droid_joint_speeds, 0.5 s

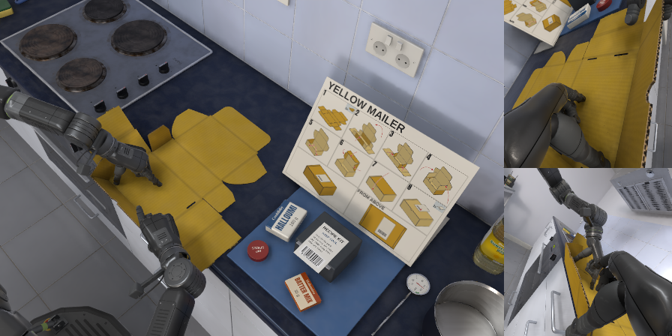R joints 10 61 -19 110 127 -47 -72, 386 -189 60, 20 58 -79, 25 75 62, 72, tips 15 -12 123, 15 106 123, 6 44 74, -10 40 66, -21 39 59. L joints 75 25 -87 96 60 -53 26, 479 -26 13, 0 0 -100, -64 77 0, 73, tips 15 13 123, 15 -105 124, 6 -44 74, -10 -40 66, -21 -39 59. Torso joints 343. Base. Camera 99 -774 1108, 46 40 -80, 67 -75 1

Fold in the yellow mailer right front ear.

[0.49, -0.23, -0.19, -0.36, -0.08, -0.35, 0.08, 0.25, 0.000, 0.000, 0.000, 0.000, 0.000, 0.000, 0.000, 0.000, 0.000, 0.000, 0.000, 0.000, 0.000, 0.000, 0.000, 0.00, 0.00, 0.00, 0.00, 0.00, 0.00, 0.00, 0.40, -0.002, -0.002, 0.001, -0.001, -0.004, 0.000, 0.000, 0.000, 0.000, 0.000, 0.000, 0.000, 0.000, 0.000, 0.000, 0.000, 0.000, 0.000, 0.000]
